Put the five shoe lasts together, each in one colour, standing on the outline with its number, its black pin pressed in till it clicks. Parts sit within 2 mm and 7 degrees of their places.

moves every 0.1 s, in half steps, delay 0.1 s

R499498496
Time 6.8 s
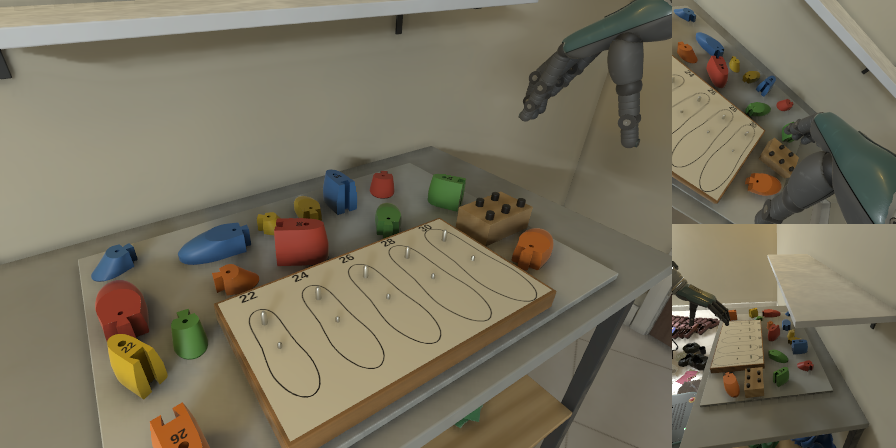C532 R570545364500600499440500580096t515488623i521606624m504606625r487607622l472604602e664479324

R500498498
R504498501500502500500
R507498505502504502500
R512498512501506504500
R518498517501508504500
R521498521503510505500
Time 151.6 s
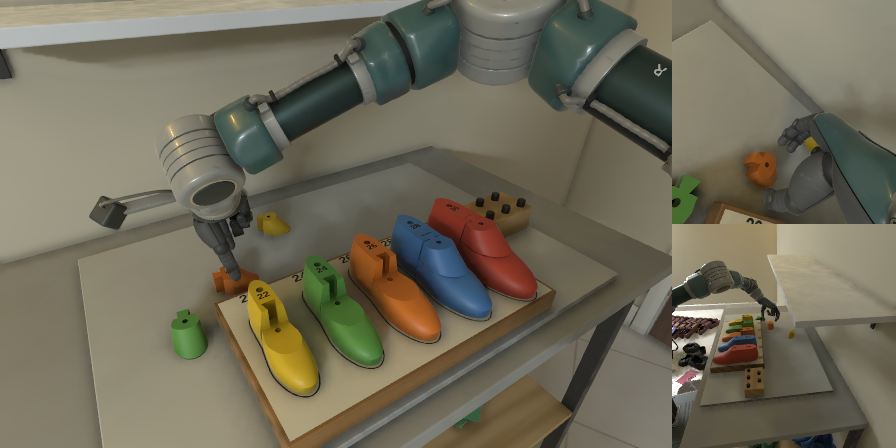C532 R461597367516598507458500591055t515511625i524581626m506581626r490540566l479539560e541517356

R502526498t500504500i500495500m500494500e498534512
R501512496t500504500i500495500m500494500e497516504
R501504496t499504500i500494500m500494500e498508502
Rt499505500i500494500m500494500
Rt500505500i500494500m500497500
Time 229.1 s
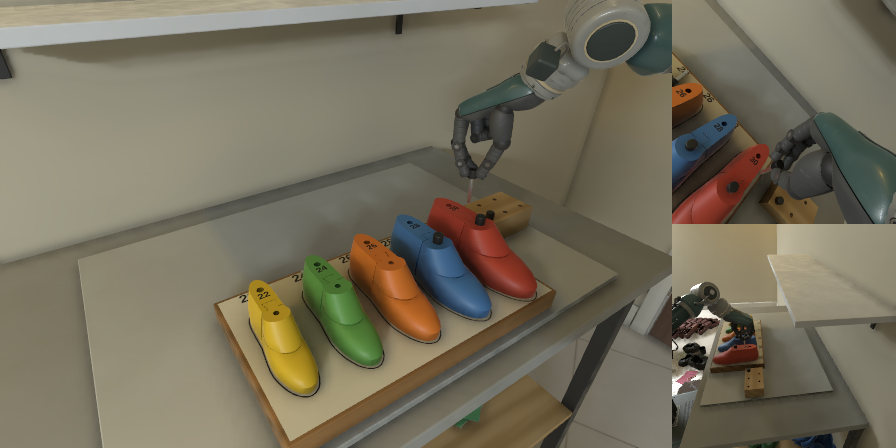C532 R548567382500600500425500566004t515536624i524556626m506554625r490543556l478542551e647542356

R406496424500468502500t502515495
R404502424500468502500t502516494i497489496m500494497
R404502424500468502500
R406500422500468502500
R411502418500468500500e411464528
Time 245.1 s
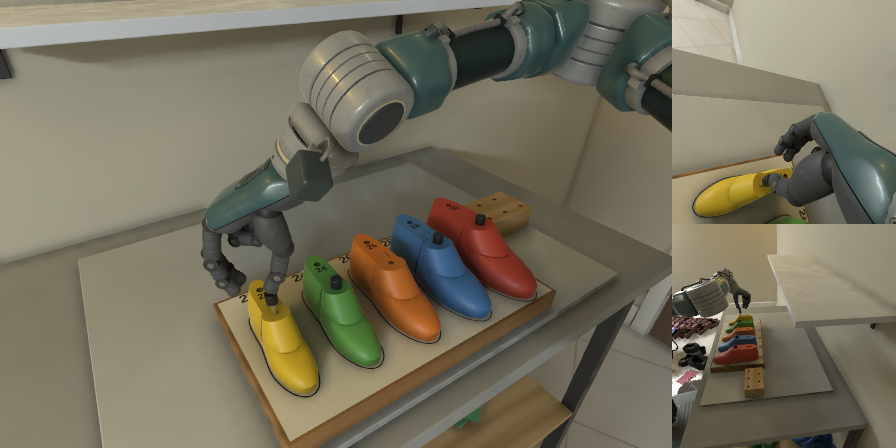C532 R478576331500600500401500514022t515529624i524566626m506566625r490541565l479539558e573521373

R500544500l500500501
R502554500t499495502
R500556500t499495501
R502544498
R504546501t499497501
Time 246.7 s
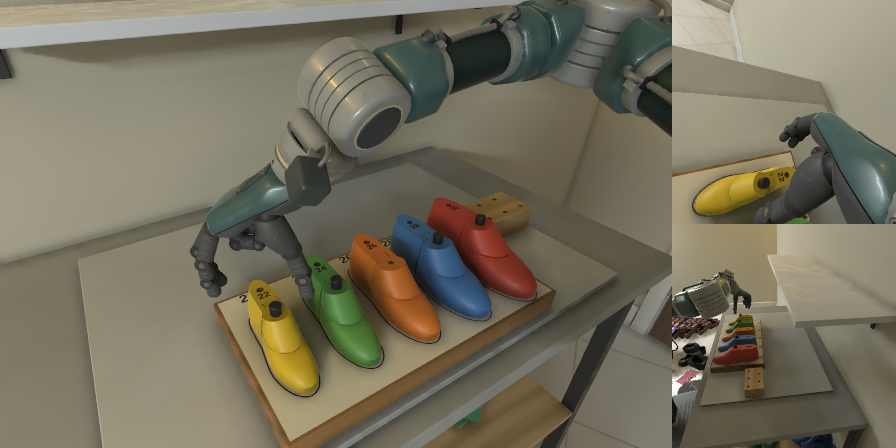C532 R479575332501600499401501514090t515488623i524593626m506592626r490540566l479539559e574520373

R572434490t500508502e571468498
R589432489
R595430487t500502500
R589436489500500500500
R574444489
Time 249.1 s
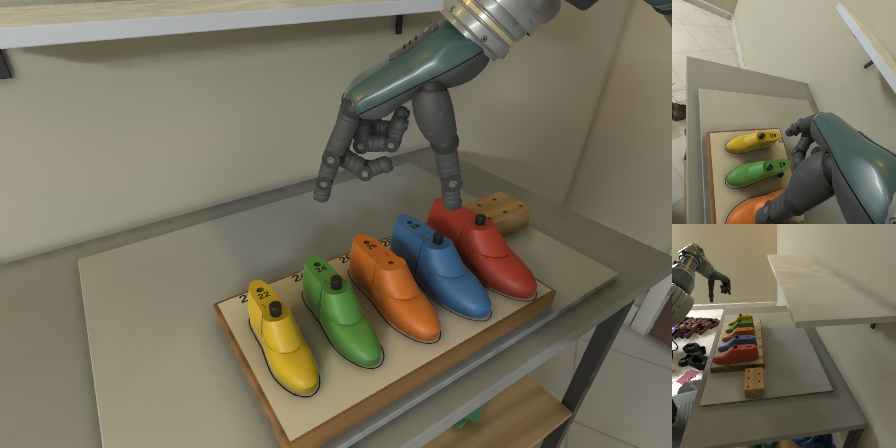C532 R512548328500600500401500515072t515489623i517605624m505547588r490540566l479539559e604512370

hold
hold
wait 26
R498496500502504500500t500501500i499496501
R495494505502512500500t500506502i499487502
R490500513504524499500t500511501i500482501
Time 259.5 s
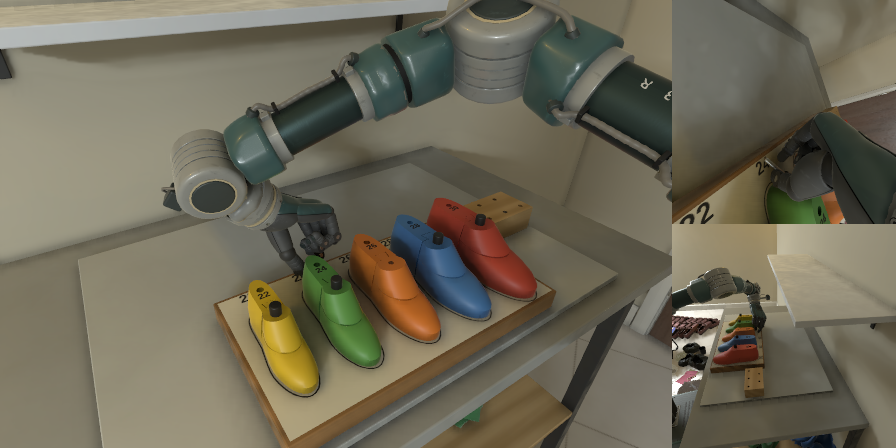C532 R492597363532594487546497589001t515535624i516560626m506543574r490540566l479539560e541520358

Rt501505500i501495500
Rt500504500i501495500
Rt500505500
Rt500503499i500496498
Rt501507497i501491496m500500498r500501498l500501498
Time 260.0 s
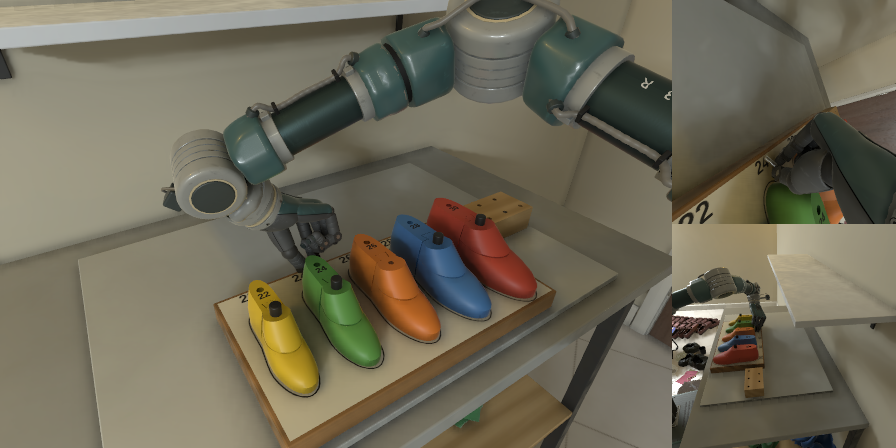C532 R492597363532594487546497589000t515539625i516555627m506543574r490540566l479539560e541520358

Ri501492497m500500497r500500497l501500497
Rt501508497i502491497m500500497r500500497l501500497
Ri501492498m500500497r500500497l501500497
Rm500500497r500500497
R498500498m500500497r500500497l500501498
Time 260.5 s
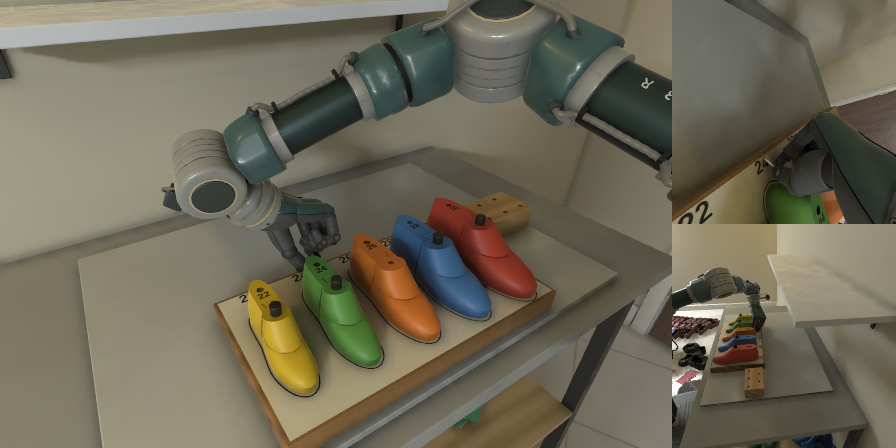C532 R492597363532594487546497589000t515541624i516553626m506544570r490540562l479539556e541520358

R494502499
R490502503m500500497r499501498l500501499
R483502506
R479502507
R481500507t502504499i501493497m500501500r500501499l500500499
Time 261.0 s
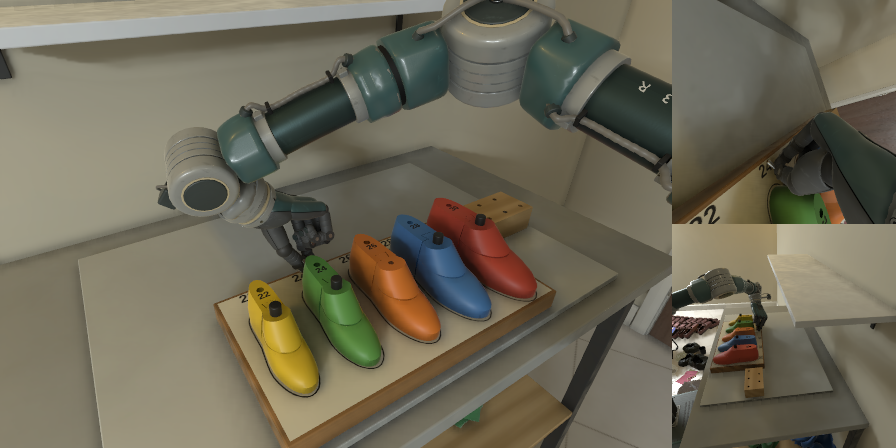C532 R490597364532594487546497589000t514543623i517551626m506544566r490541559l479540554e539521357

R483498506m500501500e486502488
R487494504
R492490501
R498492500t502507498i501491497m500500499r500501499l500501499
R500496498m500500498r500501498
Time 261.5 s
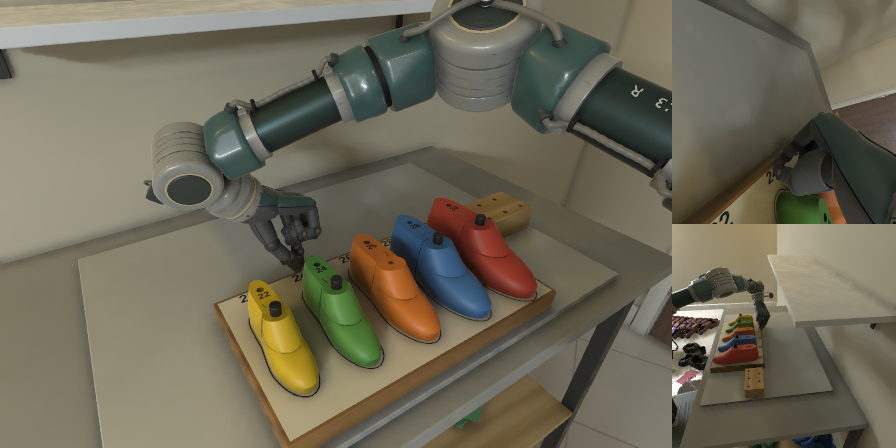C532 R486596366532594487546497589000t513542623i517552625m506545566r490542558l478540553e537521354

Rl500501499
Rm500500498
R500496498l500500499
R500486498500498500500t502502499i501497498m500500502r500500501l501499501
R503474496500496500500t502493501i499506500m500499507r500500504l501497503
R509462493501486504500t502486501i499514500m500499505r500498508l501498507
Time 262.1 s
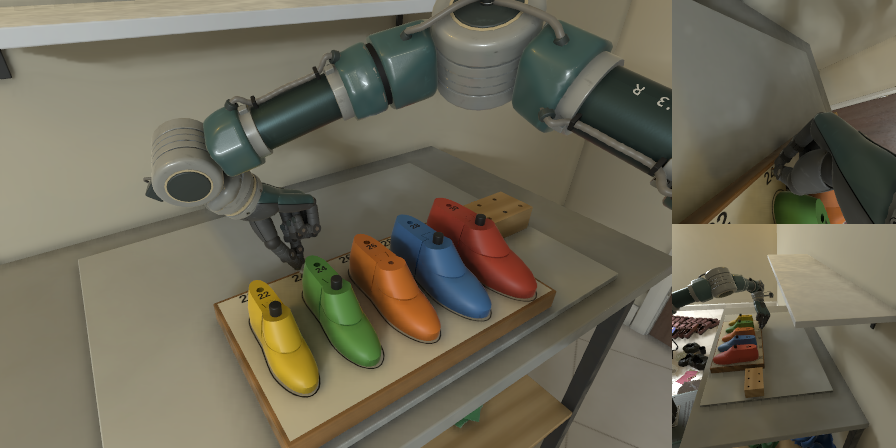C532 R486595366532594487545497589000t513542624i517552625m506544564r490542557l478541552e537521355

R516456490501476506500m500500508
R520456491501470506500t500492500i499508500r500499504
R520464491499470506500m500499503r500500502l500500502
R511480494499482504500m500500501
hold
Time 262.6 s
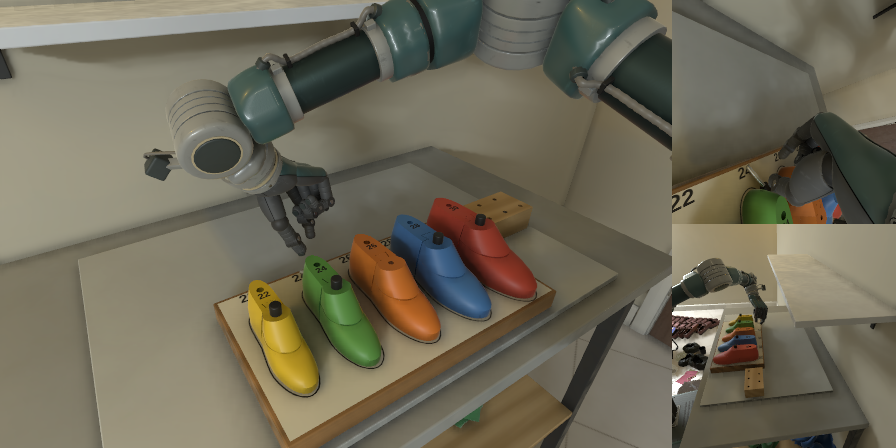C532 R490584365530595494526498597011t515528624i515565625m506544574r490541565l479539559e547511357

R498500498500498500500
hold
hold
hold
hold
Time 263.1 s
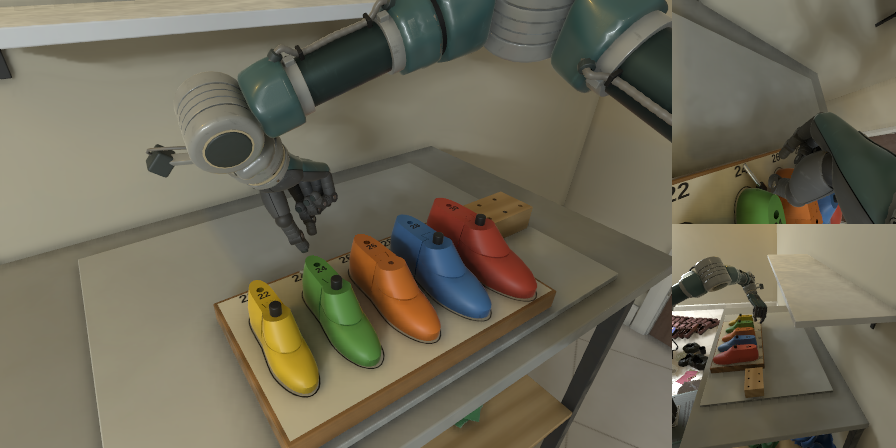C532 R490584365529596495523499597012t515528624i515565625m506544574r490541566l478539560e548510358

R502494498500496500500
R504490499502488502500
R508488499501478504500e523482505
R510492497501468504500e533482511
R513496496499460506500e544486516
R515500496499454506500e551490522
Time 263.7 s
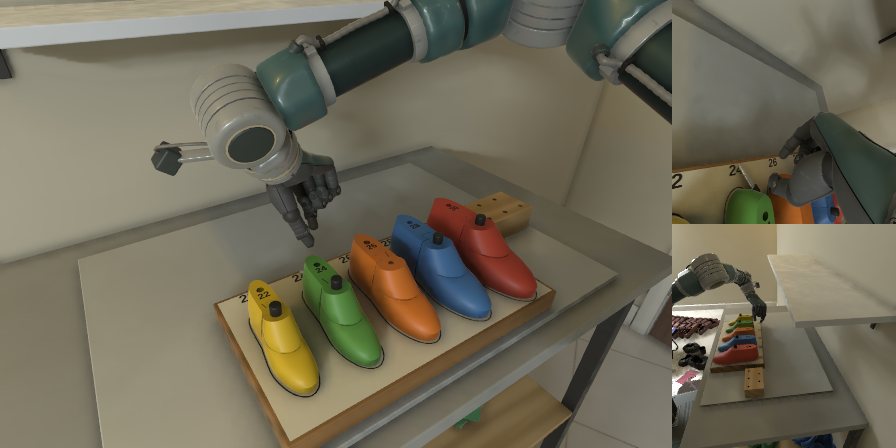C532 R492582365527596500507498600012t515528624i515565625m506544574r490541566l478539560e553507359

R517502494499454506500e557492522
R518504490499454508500
R516508488497454508500
R514512488497452506500
R510518485497452506500
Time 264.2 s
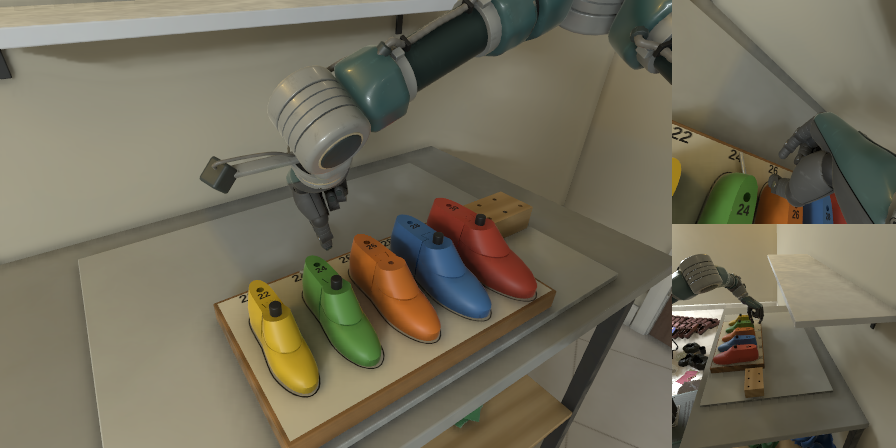C532 R496583364519598508465499594012t515528624i515565625m506544574r490541566l478539560e568506365

R510520483495456505500e552516520
R509520483495462505500e544516516
R506520487497468504500e534518515
R503526490498478502500
R503528494498488502500
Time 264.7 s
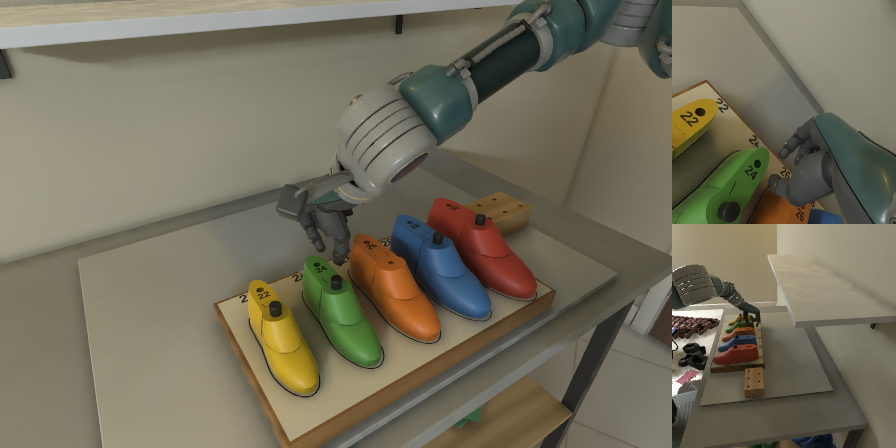C532 R498588361511599511432499573012t515528624i515565625m506544574r490541566l478539560e580510370

R501518496
R501504496500498500500
hold
R500498498
hold
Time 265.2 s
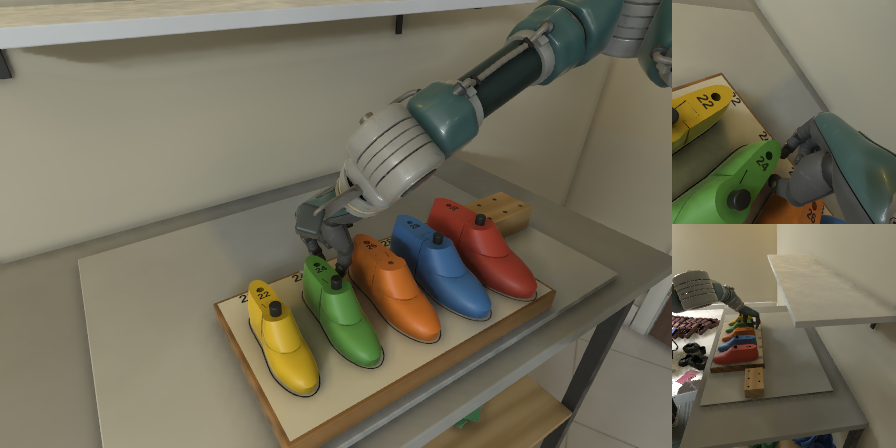C532 R498592360510599510428500569012t515528624i515565625m506544574r490541566l478539560e582512371

hold
hold
R500498500
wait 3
R499506496
R499514494
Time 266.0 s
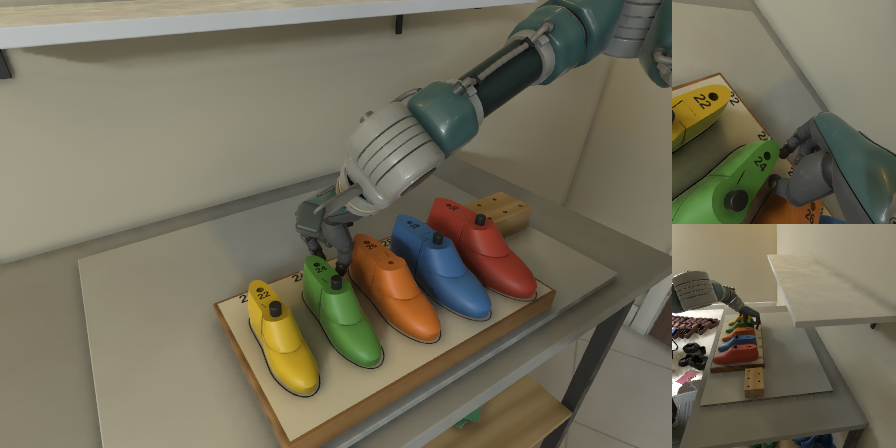C532 R498592360510599510428500569012t515528624i515565625m506544574r490541566l478539560e582512371

R501518494
R501518496
R500514498
R500508498
hold
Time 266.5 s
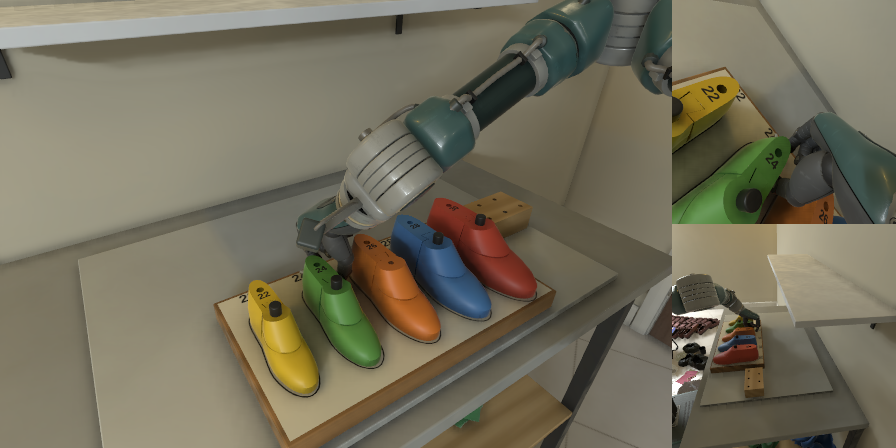C532 R498596360510599510428500569012t515528624i515565625m506544574r490541566l478539560e580515372

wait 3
Rt500503500i500498500
R501500496t500505500i500496500
Rt500505500i500495500
Rt500504500i501495500
Rt500504500i501495500
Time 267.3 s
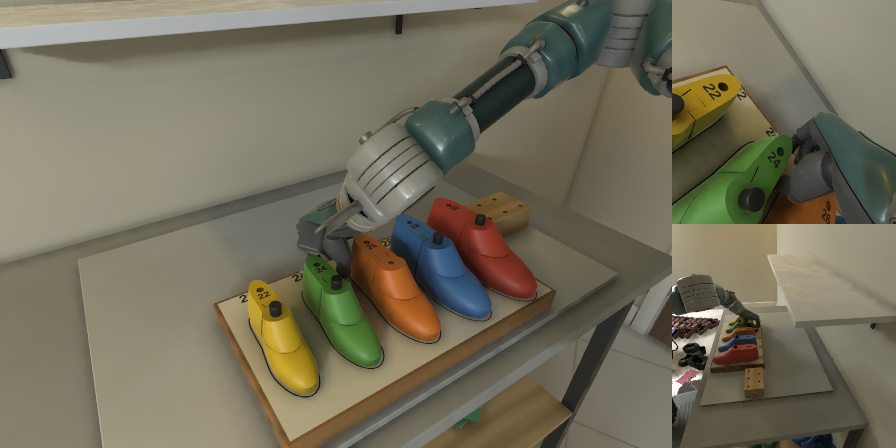C532 R498597360510599510428500569006t515532624i515562625m506544574r490541566l478539560e580515372

Rt500504500i501495500
Rt500501500i500499500
Rt500504498i500495498m500500499r500500499l500500499
Rt501509497i501491497m500500497r500500497l501500497
hold
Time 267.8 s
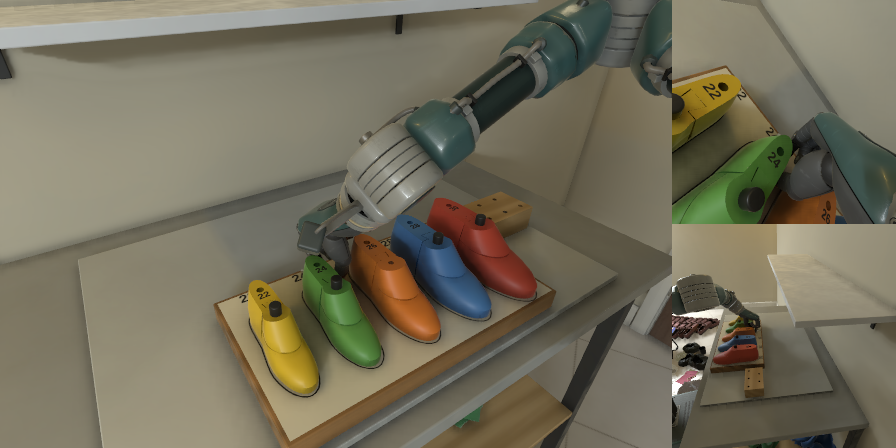C532 R498597360510599510428500569002t515534624i516559626m506544574r490541566l478539559e580515372

Rm500500497r500500497l501501497
Rm500500497r500500497l501501497
Ri501496499m500500497
Rt501505498i501495498m500500497r500500497l500500498
Rm500500497l500500498
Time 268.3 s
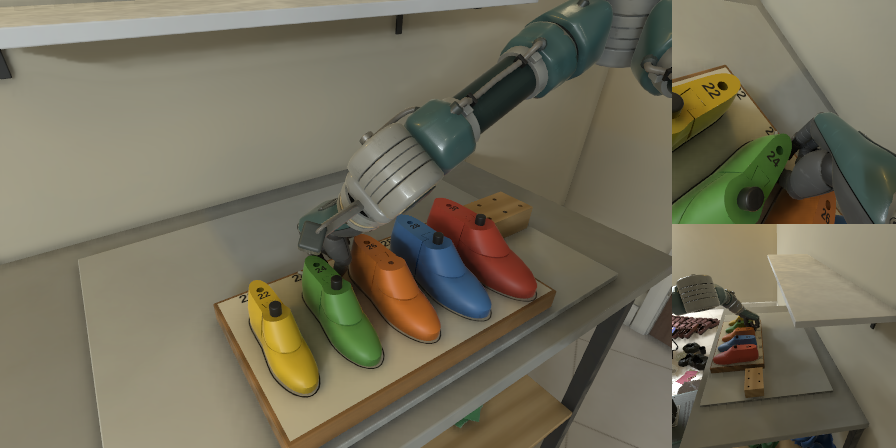C532 R498597360510599510428500569000t515539623i517553624m506544569r490541561l479540555e580515372

Rt501506498i501495498m500500497r500501497l500500498
Rm500500497l500501498
Rm500500497
Rt501505499m500501498r499501498
Rm500501498l500501499
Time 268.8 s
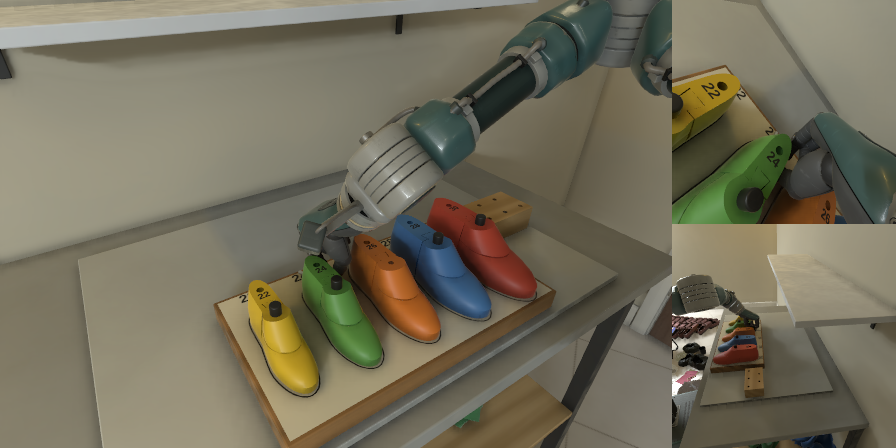C532 R498597360510599510428500569000t515541622i517552624m507544564r490541557l479541552e580515372

Rt500499502i499500502m500499511r500498509l500498508
R499498496t500493502i498508502m500499508r500498507l501498506
R500492498t500488501i498515500l500499504
R502486500t501482500i499522498m500500503r500500502l500500502
R502482500498498502500t500488500i499516499m500500502r500500502
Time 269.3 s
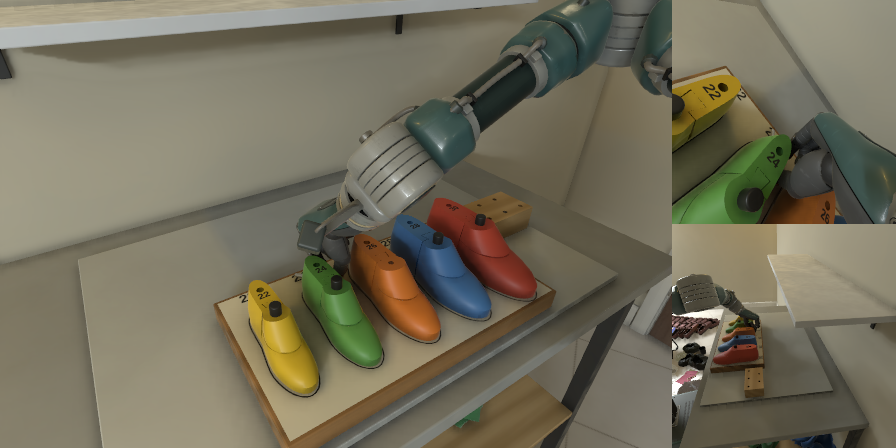C532 R498596360510599510428500569002t514534625i516559626m507544571r490540563l479539557e581515372

R500480498495494503500i500506500m500500502r500500502e522490499
R497482495491484505500t500499500i500499501l501500501
R493488495487476506500i500497501r500500501
R492494497484468510500
R492498497482464512500
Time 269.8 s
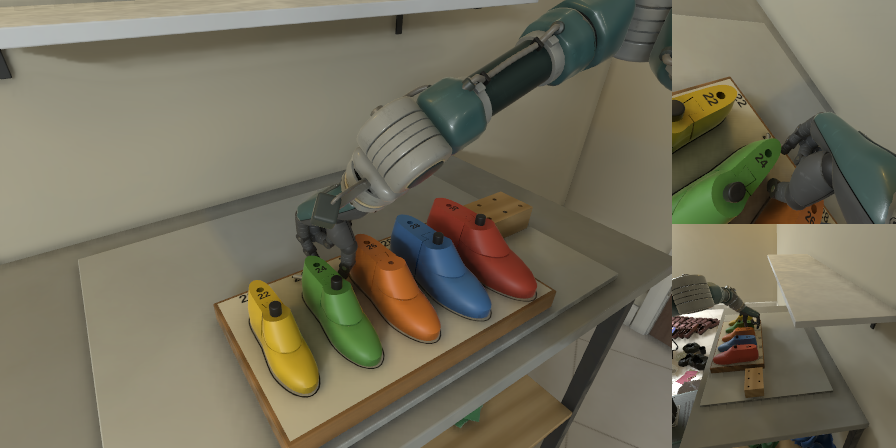C532 R498592359506600505421502561020t515523624i515572625m507544574r490540566l479539559e587514372

R492500497480464509500
R493502495480466509500
R492502497484472510500
R496504497489480506500e516512502
R498502498495490503500
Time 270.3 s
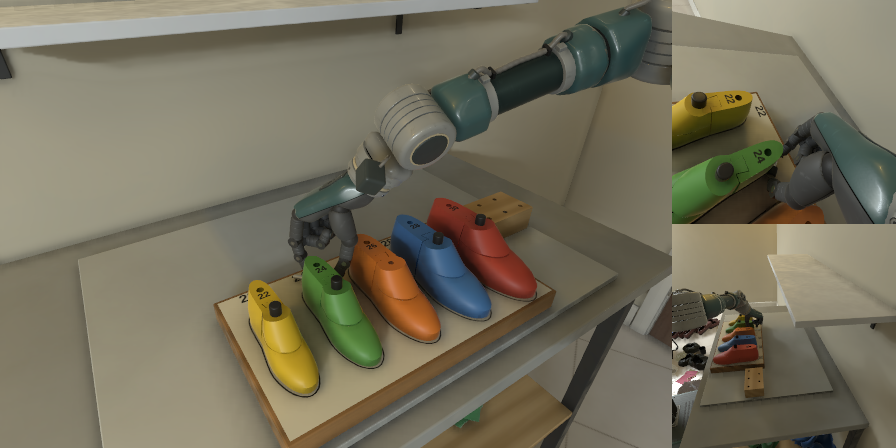C532 R495592359497599488406501533020t515523624i515571626m507544574r490540566l479539559e598521374

hold
hold
R501500496500500500500
hold
R498500498500490500500t500497500i500503500
R496500497502474500500
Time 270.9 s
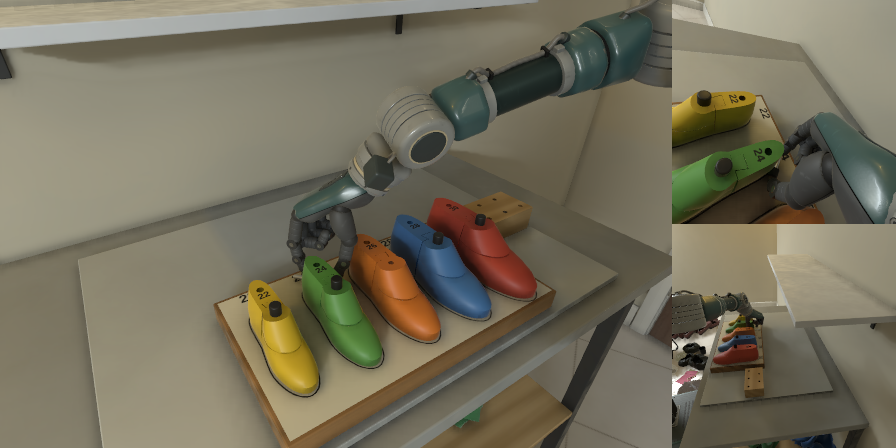C532 R495592358496599486404500528020t515523624i515571626m507544574r490540566l479539559e599522374

R494502497504464499500
R495504495506460499500
R495508493504466501500
R497512495502480500500
R500516498502492500500
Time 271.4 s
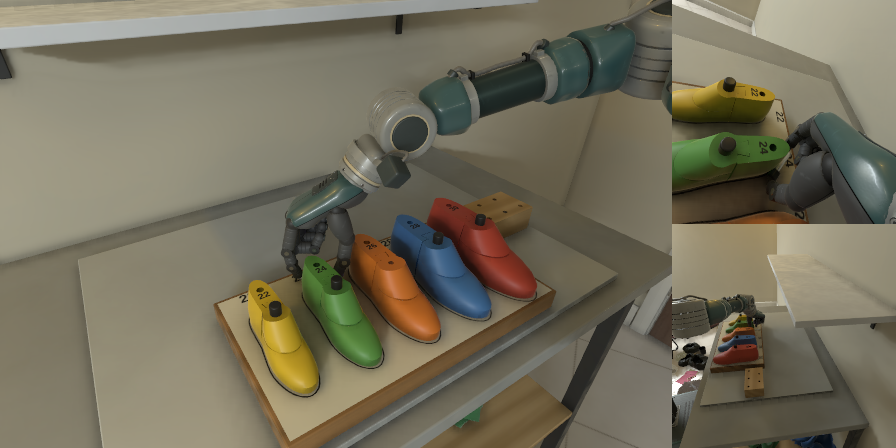C532 R494594358500599489400500498024t515520624i515574626m507544574r490540566l479539559e597526376

R501516496
R501510496
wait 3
R500500498
Rt500504500i500496500
R498500502500498500500t500506500i500494500
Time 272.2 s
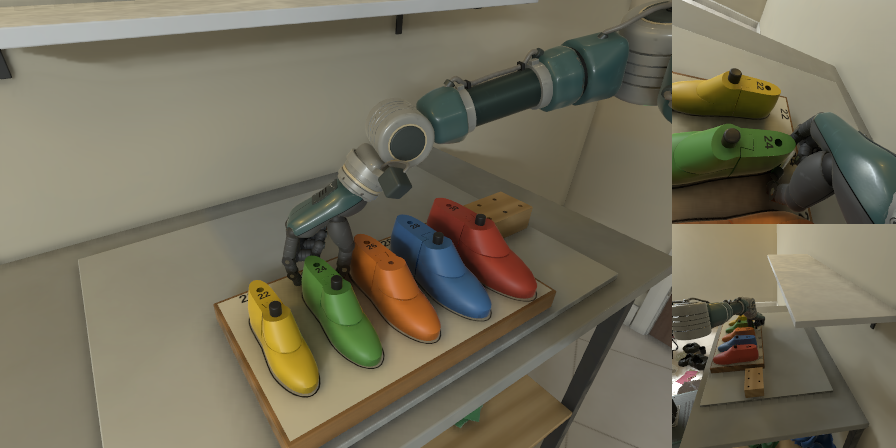C532 R494597358500599489400500496024t515520624i515574626m507544574r490540566l479539559e597527376

R493498503500496500500i500494500
R489498505500500500500t500504499i500495499
R485498504500504500500t500501500i500498500e486496500
R482498501t500502499i500496499e482494499
R478498501t501506499i501493499m500500498r500501498l500501498e478500501
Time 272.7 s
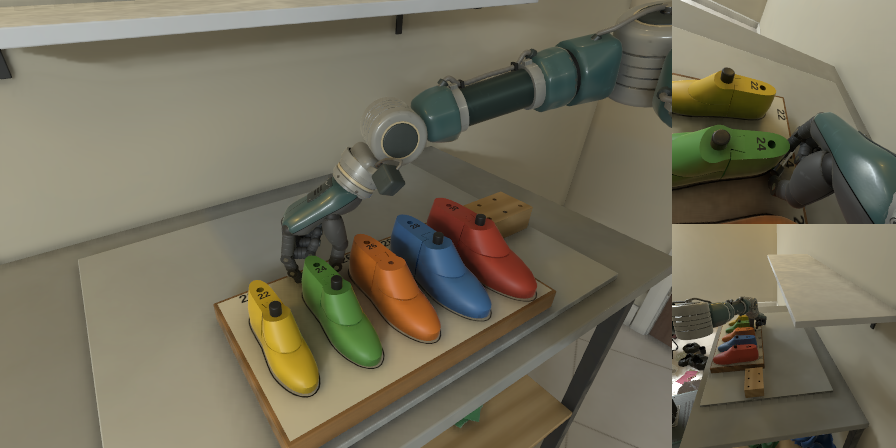C532 R492597360500599489400500496014t515526624i515567625m507544574r490540566l479539559e595528376

R477500503500498500500t501509498i501491498m500500497r500500497l500500497e478504501
R478500501500496500500m500500497r500500497l501500497
R484498500t500503500m500500497r500500497l501500498
R488498498t500501500i500499500m500500497r500500497l500500498
Rt500500501i500500501m500500497
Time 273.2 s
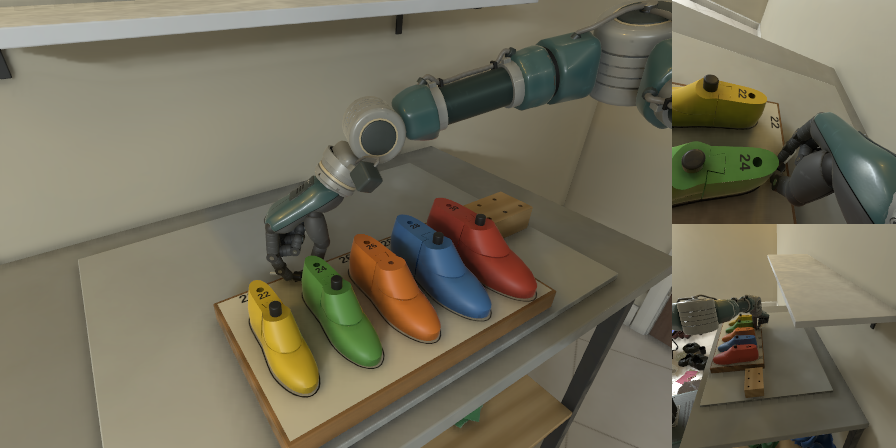C532 R486597361501599489400500495005t516532623i516560624m507544570r490540562l479539556e589528376

R498500498r500501499l500501499
Rm499500500l500501500
Rt500501500i500499500m500500502r500501501l500500501
Rr500500502l500500502
R501498496m500500502
